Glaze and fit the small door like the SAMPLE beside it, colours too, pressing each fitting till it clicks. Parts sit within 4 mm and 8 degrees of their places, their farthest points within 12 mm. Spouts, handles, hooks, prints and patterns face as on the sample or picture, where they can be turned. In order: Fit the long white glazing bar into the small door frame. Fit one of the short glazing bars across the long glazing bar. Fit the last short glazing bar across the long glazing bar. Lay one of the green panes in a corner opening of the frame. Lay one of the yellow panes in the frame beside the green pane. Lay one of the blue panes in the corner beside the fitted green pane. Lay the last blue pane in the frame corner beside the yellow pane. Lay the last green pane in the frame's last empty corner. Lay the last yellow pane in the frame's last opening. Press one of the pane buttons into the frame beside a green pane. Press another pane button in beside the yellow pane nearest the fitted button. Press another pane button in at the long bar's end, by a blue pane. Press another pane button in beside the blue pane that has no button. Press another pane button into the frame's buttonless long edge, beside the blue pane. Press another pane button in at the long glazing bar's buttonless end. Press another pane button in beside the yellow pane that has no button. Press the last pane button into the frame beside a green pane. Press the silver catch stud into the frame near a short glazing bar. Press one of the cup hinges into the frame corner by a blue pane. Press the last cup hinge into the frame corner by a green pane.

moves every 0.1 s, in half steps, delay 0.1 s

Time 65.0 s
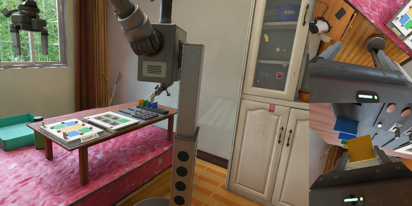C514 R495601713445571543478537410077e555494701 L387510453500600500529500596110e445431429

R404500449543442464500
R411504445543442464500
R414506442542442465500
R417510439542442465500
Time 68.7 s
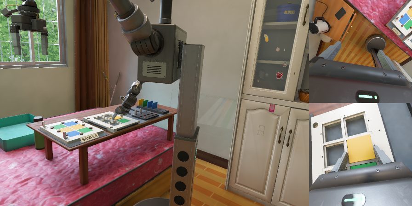C514 R433630647449575541563500578077e486542681 L387510453500600500529500596110e445431429

hold
hold
R500498500500500500510
R500496500500500500515
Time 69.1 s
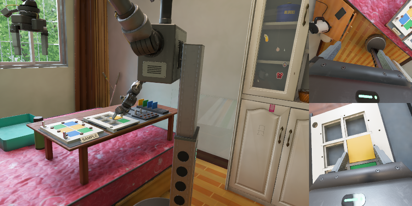C514 R433630647449576541563500578081e487543681 L387510453500600500529500596110e445431429

R500490500
R500486500
R500488500
hold
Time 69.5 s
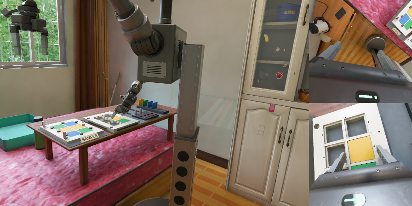C514 R433628647449576541563500578092e488543682 L387510453500600500529500596110e445431429

hold
hold
R501480501499502501500
R503460508496504504506
R508454532489518512500
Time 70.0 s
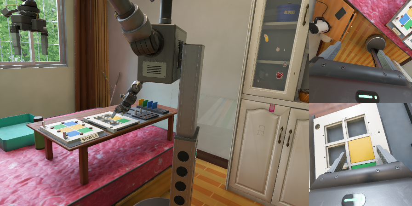C514 R433626647449576541563501577092e491542684 L387510452500600500529500596110e445431429

R514460558479532519500
R521468582469546526500
R526468594464554532500
R533470596460558533500
